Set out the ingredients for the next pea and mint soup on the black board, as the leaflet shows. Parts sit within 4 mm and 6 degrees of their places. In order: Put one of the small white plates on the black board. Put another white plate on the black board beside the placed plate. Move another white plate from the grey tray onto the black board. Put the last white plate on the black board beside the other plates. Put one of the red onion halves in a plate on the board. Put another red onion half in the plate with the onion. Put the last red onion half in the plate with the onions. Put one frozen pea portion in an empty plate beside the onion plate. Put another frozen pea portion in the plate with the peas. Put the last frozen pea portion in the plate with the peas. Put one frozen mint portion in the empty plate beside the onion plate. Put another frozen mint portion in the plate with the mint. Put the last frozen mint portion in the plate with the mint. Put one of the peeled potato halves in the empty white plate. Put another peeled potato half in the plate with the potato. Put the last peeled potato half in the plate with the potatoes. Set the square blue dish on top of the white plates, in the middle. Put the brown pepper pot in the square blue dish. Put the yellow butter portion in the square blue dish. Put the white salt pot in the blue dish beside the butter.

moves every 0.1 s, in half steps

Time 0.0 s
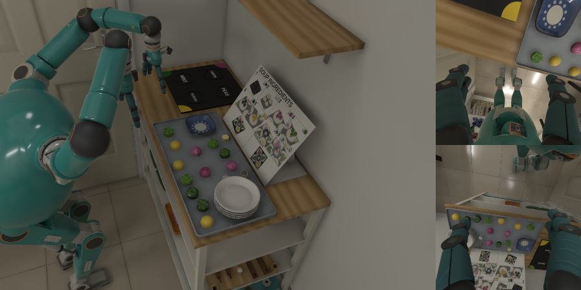C544 R438683473500600500445500583126t500425646i512574647m488574647e432650403 L447709554500600500555500417126t500575645i512426647m488426647e382664587

hold
Lt500502499i500498499m500498499
Lt500510494i500490495m500490495
Lt500519488i500480489m500480489
Lt500523483i500476484m500476484
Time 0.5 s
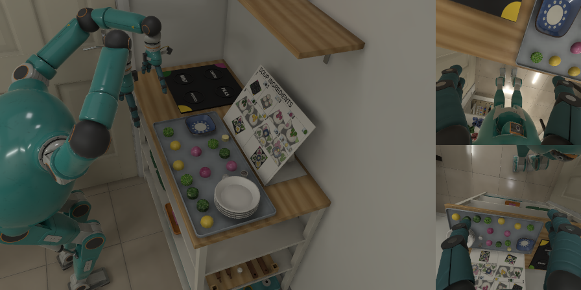C544 R438683473500600500445500583126t500425646i512574647m488574647e432650403 L447709554500600500555500417126t500588638i512413640m488413640e382664587

Lt500518485i500481486m500481486
hold
hold
hold
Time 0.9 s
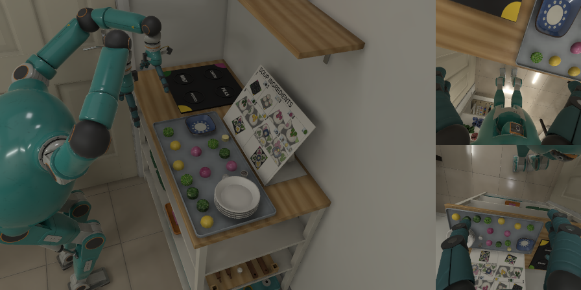C544 R438683473500600500445500583126t500425646i512574647m488574647e432650403 L447709554500600500555500417126t500602626i512400630m488400630e382664587

R504500499 L503502499t500499500i500501500m500501500
R525500494 L518516491t500495504i500504502m500504502
R551500487 L536534480t500495505
R578500482 L554552470t500496504i500503502m500503502
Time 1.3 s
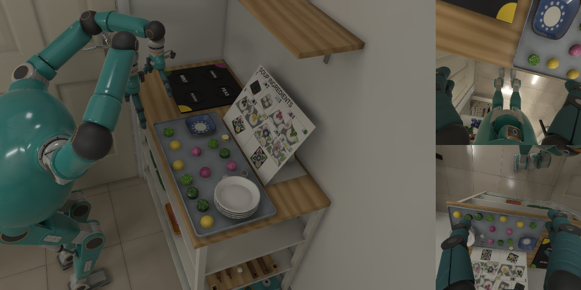C544 R443683472500600500445500583126t500425646i512574647m488574647e433651402 L451712553500600500555500417126t500598628i512405633m488405633e385666585

R594500479 L565562465500502500500i500499500m500499500
R600500479 L570566462
R603500477 L570566462
R603500477 L564560467
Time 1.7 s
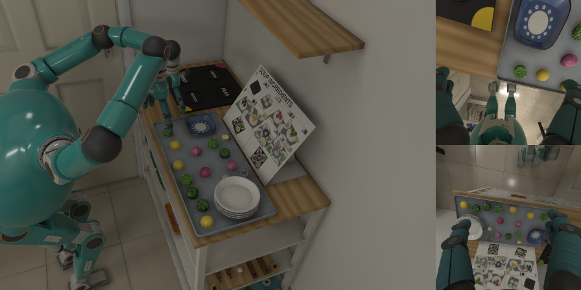C544 R467683466499600500445500583126t500425646i512574647m488574647e438654403 L467727544499600500555500416126t500596630i512404633m488404633e397674574

R603500477 L554552472
R600500479 L542540476
R598500478501500498500 L531528483
R587500481e521504530 L515514492
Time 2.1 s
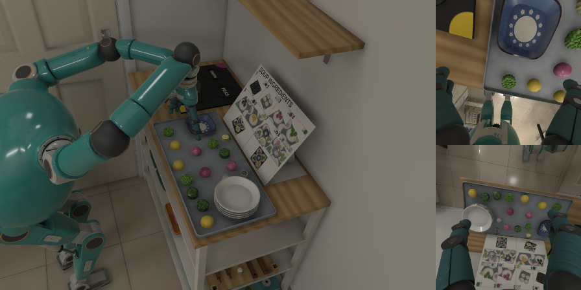C544 R488683460499600500445500583126t500425646i512574647m488574647e442654409 L475735539499600500555500416126t500596630i512404633m488404633e405681564

R575500485 L505506497
R556500489
R540500492
R520500496
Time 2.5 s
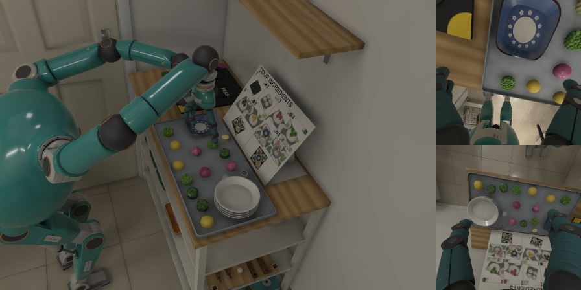C544 R498683458500600500445500583126t500425646i512574647m488574647e445655415 L476735539500600500555500416126t500596630i512404633m488404633e405682563

hold
hold
hold
R500500500
hold
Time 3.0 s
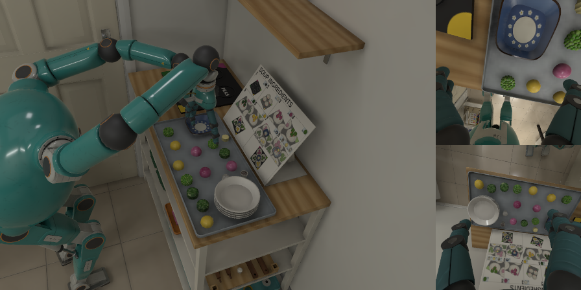C544 R499683458500600500445500583126t500425646i512574647m488574647e445655415 L476735539500600500555500416126t500596630i512404633m488404633e405682563

B503499494
B508497482
B514495469
B520493458
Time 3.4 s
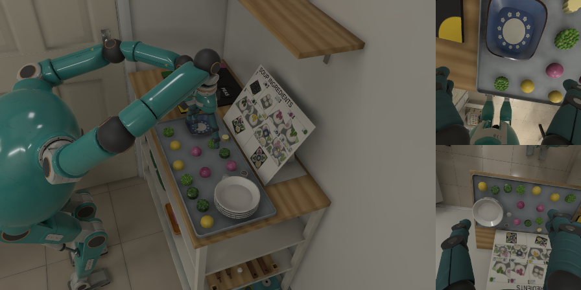C544 R501683451500600500449500586126t500425646i512574647m488574647e445655411 L481735533500600500551500414126t500596630i512404633m488404633e412682561

B524491447
B528490438
B531488431
B533487426
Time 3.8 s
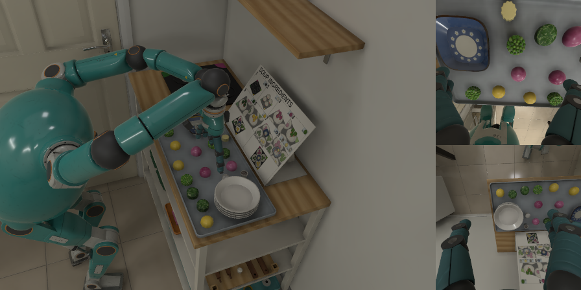C544 R506683427500600500465500594126t500425646i512574647m488574647e444655397 L501735511500600500535500406126t500596630i512404633m488404633e438682550

B534486423
B535486423
B534487424
B533487427
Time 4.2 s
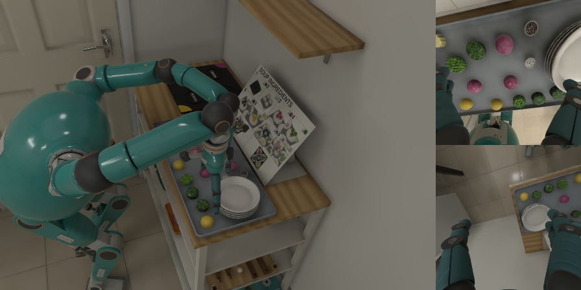C544 R506683394500600500487500599126t500425646i512574647m488574647e439655379 L520735477499600500512500401126t500596630i512404633m488404633e468682529

B530488433
B527490441
B522492450
B517494461
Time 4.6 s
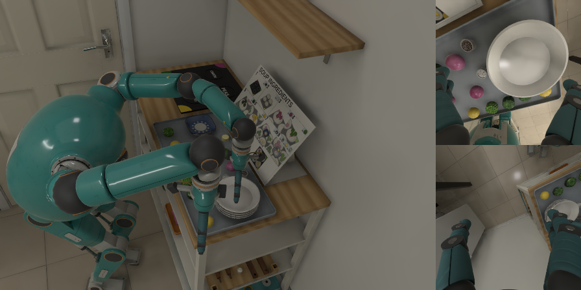C544 R501683370500600500504500600126t500425646i512574647m488574647e432655366 L529736450499600500496500400126t500596630i512404633m488404633e487682508

B512496473
B507498485
hold
hold
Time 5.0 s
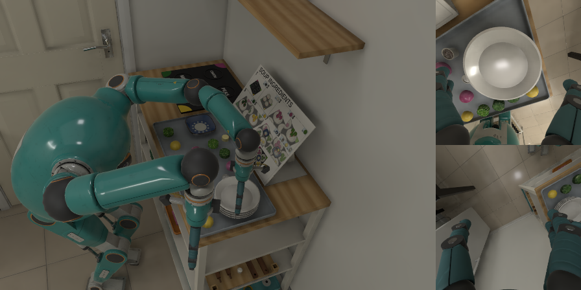C544 R498683361500600500511500599126t500425646i512574647m488574647e429655362 L531736438500600500489500401126t500596630i512404633m488404633e492682502

hold
hold
hold
hold
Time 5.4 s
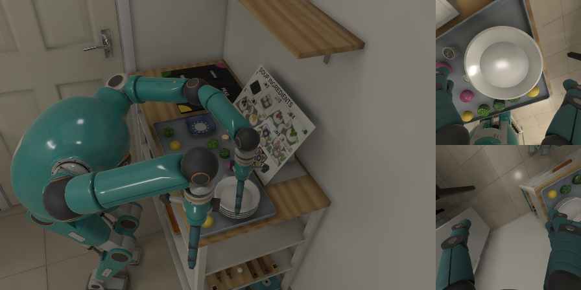C544 R498683361500600500511500599126t500425646i512574647m488574647e429655363 L531735439500600500489500401126t500596630i512404633m488404633e492682502

hold
L499522510
L499546516
L501552515500498500500
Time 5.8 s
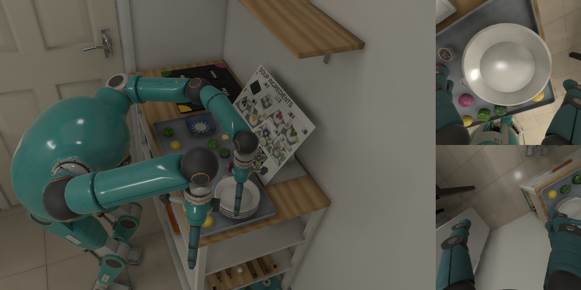C544 R498683361500600500511500599126t500425646i512574647m488574647e429655363 L531742441500600500489500401126t500596630i512404633m488404633e494684505

L502540507
L499522502
hold
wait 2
Lt500492506i500507504m500507504
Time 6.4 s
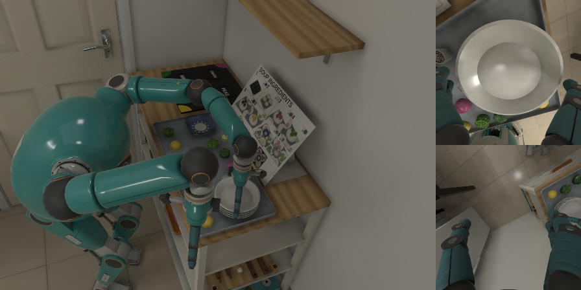C544 R498683361500600500511500599126t500425646i512574647m488574647e429655363 L531746441500600500490500401126t500596630i512404633m488404633e495686507

Lt500489509i500511507m500511507
Lt500489509i500511507m500511507
Lt500489508i500510507m500510507
Lt500502498i500502501m500503502
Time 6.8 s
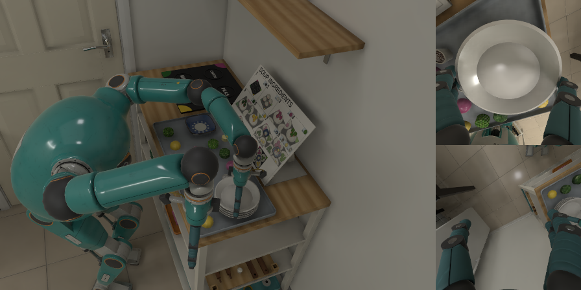C544 R498683361500600500511500599126t500425646i512574647m488574647e429655363 L531745441500600500490500401126t500588638i512413639m488413639e495686507

Lt500496502i500504502m500504502
Lt500491504i500507503m500507503
L501502498t500487507i500508504m500508504
L501500498
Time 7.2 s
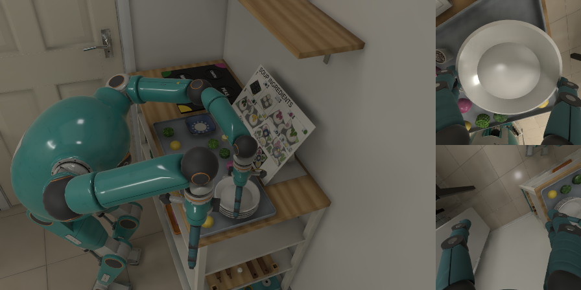C544 R498683361500600500511500599126t500425646i512574647m488574647e429655363 L531745441500600500490500401126t500587638i512414639m488414639e495686506

L500498500t500488506i500508504
L500494500m500508504
L500490500
L500486500
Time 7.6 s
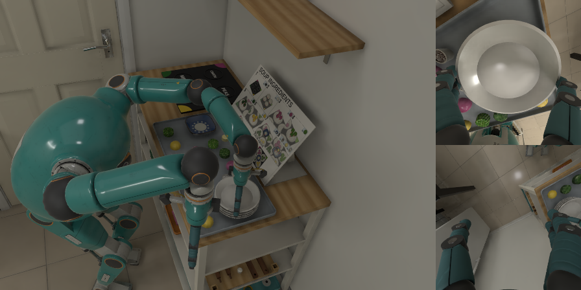C544 R498683361500600500511500599126t500425646i512574647m488574647e429655363 L531745441500600500490500401126t500586639i512414639m488414639e495686506

L500482500
L499474502
L497462508500498500500
L494458530501492498500
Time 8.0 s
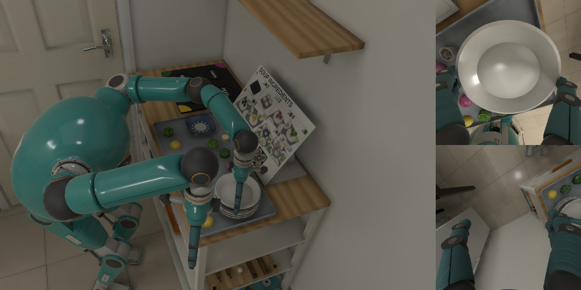C544 R498683361500600500511500599126t500425646i512574647m488574647e429655363 L531739442500600500490500400126t500586639i512414639m488414639e494683507

L485466564501488498500
L479478594500484500500
L475488606497482501500
L474496609499482502500e492476618
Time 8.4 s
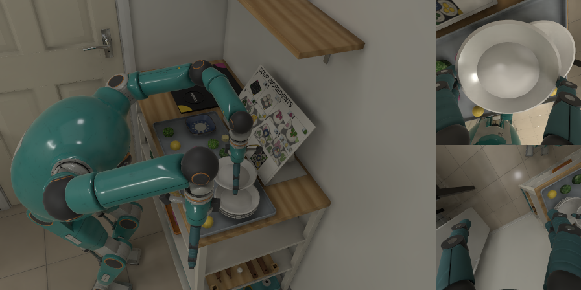C544 R498683361500600500511500599126t500425646i512574647m488574647e429655363 L528734456501600500499500400126t500586639i512414639m488414639e496677528

L474498609502482501500
L474498609502480501500
L473498611500480500500
L473500611499482502500
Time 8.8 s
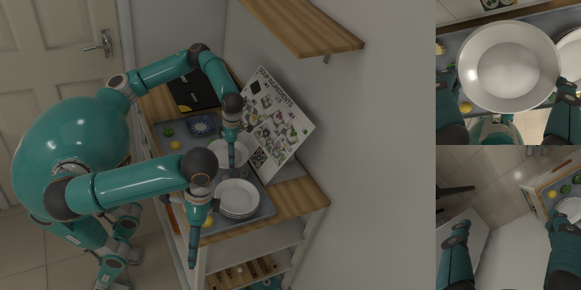C544 R498683361500600500511500599126t500425646i512574647m488574647e429655363 L522734483501600500515500401126t500586639i512414639m488414639e491674552

L474500609501482503500e459498598
L474498609502482501500e452498593
L474496609500482500500e444502591
L474498609500482500500e439508587
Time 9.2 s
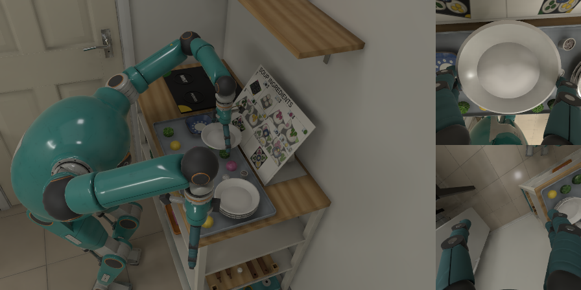C544 R498683361500600500511500599126t500425646i512574647m488574647e429655363 L516734507501600499529499404126t500586639i512414639m488414639e481674573

L474500609501482503500e437512582
L474498609502482501500e430512578
L474498609502482501500
L474498609502480501500
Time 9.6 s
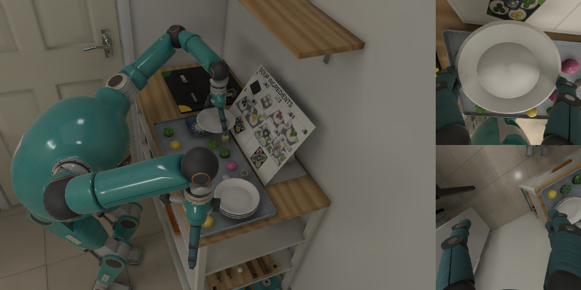C544 R498683361500600500511500599126t500425646i512574647m488574647e429655363 L511735530501600500541499409126t500586639i512414639m488414639e466677591

L476498610502480501500
L479500613500482500500
L483498613500482500500
L488498612502482501500
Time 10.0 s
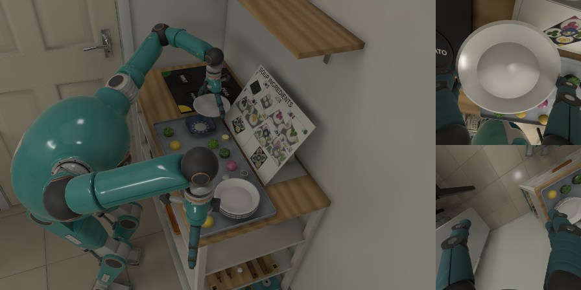C544 R498683361500600500511500599126t500425646i512574647m488574647e429655363 L507734554501600499554499416126t500586639i512414639m488414639e449683602

L494498612502482501500
L498498613502482501500
L502498613502480501500
L503498611500480500500
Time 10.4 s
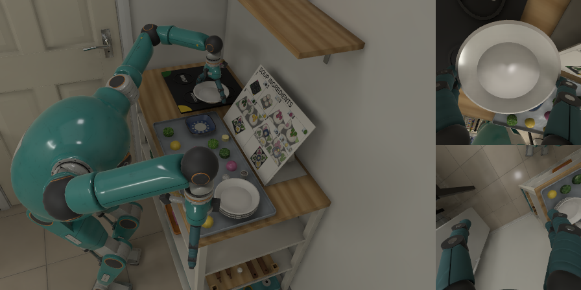C544 R498683361500600500511500599126t500425646i512574647m488574647e429655363 L507734578500600500565500424126t500586639i512414639m488414639e438686607

L504500613500482500500
L504498613502482501500e485510506
L503498611502482501500
L503498611502482501500
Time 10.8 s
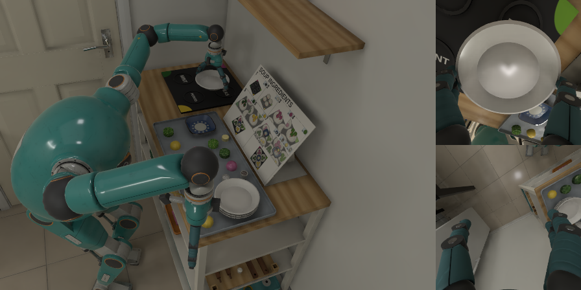C544 R498683361500600500511500599126t500425646i512574647m488574647e429655363 L508734602500600500575500434126t500586639i512414639m488414639e434688608

L502500613502482501500
L505498611503482499500
L505498611503480499500
L505502609503480499500
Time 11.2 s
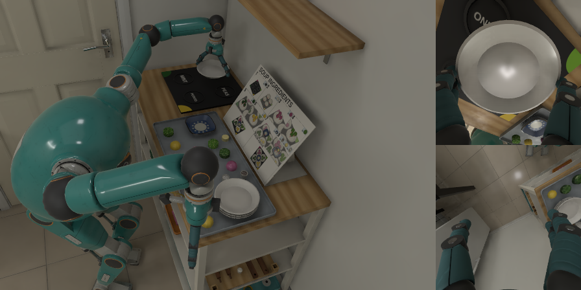C544 R498683361500600500511500599126t500425646i512574647m488574647e429655363 L509734624500600500582500443126t500586639i512414639m488414639e438687607

L506508608500482500500
L504520594502484501500
L506536571503486499500
L504544544503488499500
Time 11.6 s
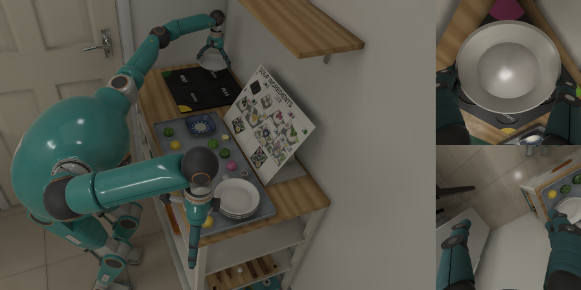C544 R498683361500600500511500599126t500425646i512574647m488574647e429655363 L510739647500600500590500456126t500586639i512414639m488414639e449688604

L502542520502492501500
L501530504502496501500
hold
hold
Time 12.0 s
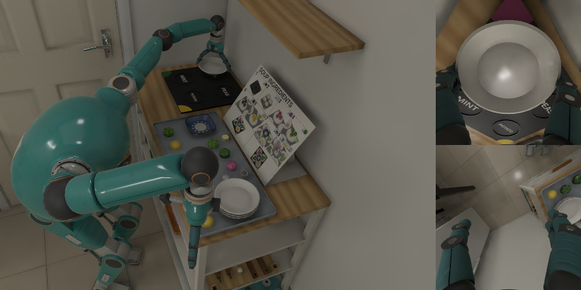C544 R498683361500600500511500599126t500425646i512574647m488574647e429655363 L510746649500600500591500459126t500586639i512414639m488414639e451689604

hold
hold
L503512497
L502526494
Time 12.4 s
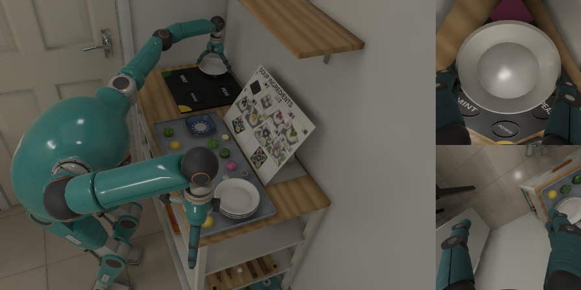C544 R498683361500600500511500599126t500425646i512574647m488574647e429655363 L511748649500600501591500459126t500586639i512414639m488414639e451689604

L501528496
L500522500
L500512500
hold
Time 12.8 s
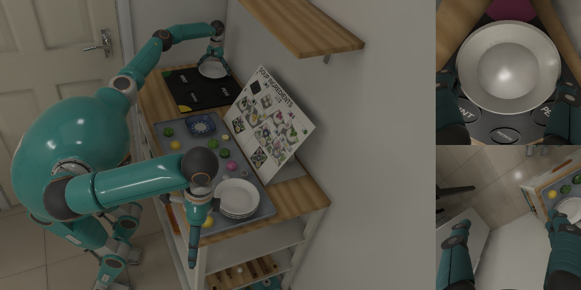C544 R498683361500600500511500599126t500425646i512574647m488574647e429655363 L511752649500600501591500459126t500586639i512414639m488414639e451690604

hold
L500500500t500492504i500507503m500506503
Lt500497501i500502501m500502501
Lt500501499i500499499m500499499
Lt500502498i500498498m500498498
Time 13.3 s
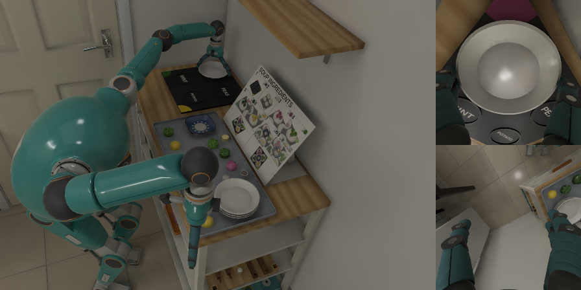C544 R498683361500600500511500599126t500425646i512574647m488574647e429655363 L511752649500600501591500459126t500587638i512413639m488413639e450690604

Lt500503498i500497498m500497498
Lt500504497i500495497m500496497
Lt500504497i500496497m500495496
Lm500497498
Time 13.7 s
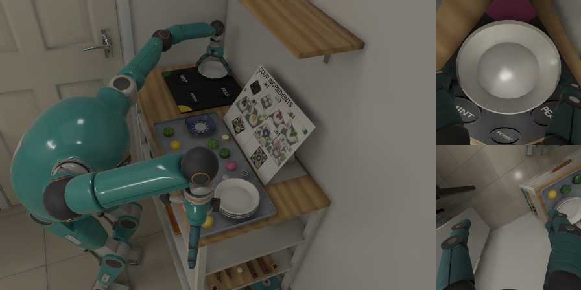C544 R498683361500600500511500599126t500425646i512574647m488574647e429655363 L511752649500600501591500459126t500592634i512409635m488408635e451690604

Lm500499499
hold
L500496500
L501472498
L500446494
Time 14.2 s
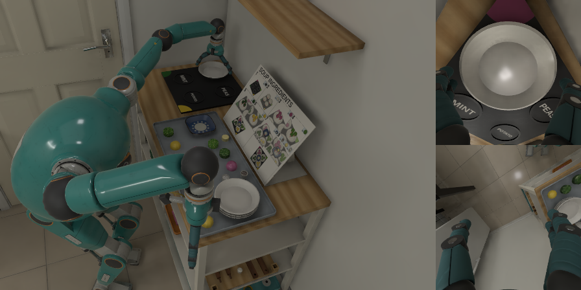C544 R498683361500600500511500599126t500425646i512574647m488574647e429655363 L511748648500600501591500459126t500593634i512408635m488408635e451690604

L497430472
L494432443
L491452415
L490476398498498499500
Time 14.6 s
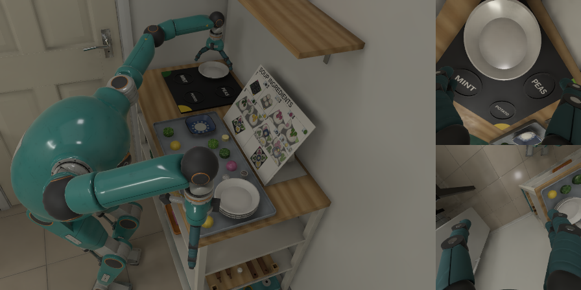C544 R498683361500600500511500599126t500425646i512574647m488574647e429655363 L509736634500600501591500459126t500593634i512408635m488408635e442687606

L488492391
L489500389
L489502389
L489502387e482506504
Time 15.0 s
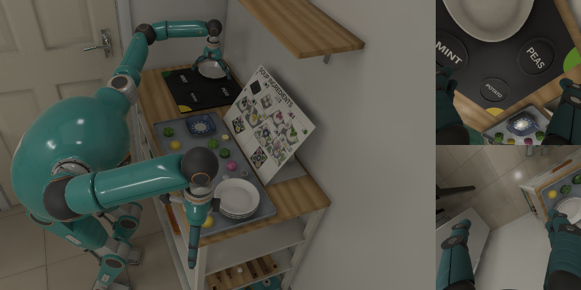C544 R498683361500600500511500599126t500425646i512574647m488574647e429655363 L506735611501600501592500460126t500593634i512408635m488408635e432687608

L489502387e491508503
L491502387
L489502387
L489500387
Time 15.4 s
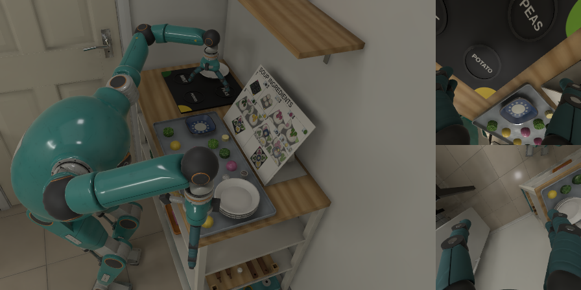C544 R498683361500600500511500599126t500425646i512574647m488574647e429655363 L504735590500600501592500460126t500593634i512408635m488408635e432687608

L489500387
L491500389498500499500
L493500388
L498502387
